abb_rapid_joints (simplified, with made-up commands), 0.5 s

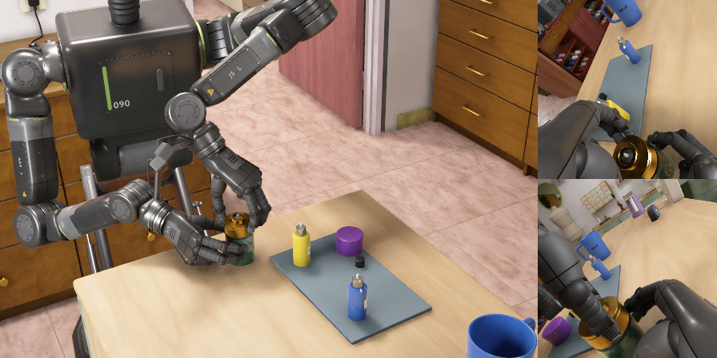R joints 27 8 -36 111 -164 45 -101, 510 93 39, 16 92 -34, 99 -17 0, 48, tips 16 12 124, 24 76 125, 6 75 125, -10 43 56, -22 42 51. L joints 128 16 -121 107 82 -85 130, 508 99 85, -1 0 -100, -71 -70 1, 46, tips 16 -15 124, 24 -76 125, 6 -76 125, -10 -40 60, -21 -40 55. Torso joints 178. Camera 1627 -186 841, -83 26 -50, 32 95 -4
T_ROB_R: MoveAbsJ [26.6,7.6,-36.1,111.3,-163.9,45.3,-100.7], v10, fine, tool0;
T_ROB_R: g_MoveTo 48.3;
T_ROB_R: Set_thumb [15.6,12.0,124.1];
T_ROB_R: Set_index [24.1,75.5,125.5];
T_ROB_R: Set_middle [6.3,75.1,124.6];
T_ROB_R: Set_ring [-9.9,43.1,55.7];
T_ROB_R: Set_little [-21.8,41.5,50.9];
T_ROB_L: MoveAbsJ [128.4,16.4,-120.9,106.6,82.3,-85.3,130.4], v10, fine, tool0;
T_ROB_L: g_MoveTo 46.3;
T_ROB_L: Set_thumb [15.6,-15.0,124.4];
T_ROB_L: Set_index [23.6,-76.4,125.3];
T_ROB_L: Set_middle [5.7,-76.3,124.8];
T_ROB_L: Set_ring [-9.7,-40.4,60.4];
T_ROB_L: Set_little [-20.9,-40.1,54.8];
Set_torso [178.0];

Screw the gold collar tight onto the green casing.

T_ROB_R: MoveAbsJ [26.6,7.7,-36.1,111.2,-163.6,45.3,-100.7], v10, fine, tool0;
T_ROB_R: g_MoveTo 33.6;
T_ROB_R: Set_thumb [18.0,24.3,123.0];
T_ROB_R: Set_index [22.7,70.0,124.8];
T_ROB_R: Set_middle [6.4,69.6,124.0];
T_ROB_R: Set_ring [-10.0,43.3,55.6];
T_ROB_R: Set_little [-21.2,41.0,51.3];
T_ROB_L: MoveAbsJ [130.4,35.0,-125.0,117.3,66.4,-49.2,76.5], v150, fine, tool0;
T_ROB_L: g_MoveTo 31.4;
T_ROB_L: Set_thumb [16.1,-36.2,121.1];
T_ROB_L: Set_index [22.5,-66.5,124.3];
T_ROB_L: Set_middle [5.8,-67.1,122.9];
T_ROB_L: Set_ring [-9.6,-41.3,56.6];
T_ROB_L: Set_little [-21.2,-40.9,52.2];
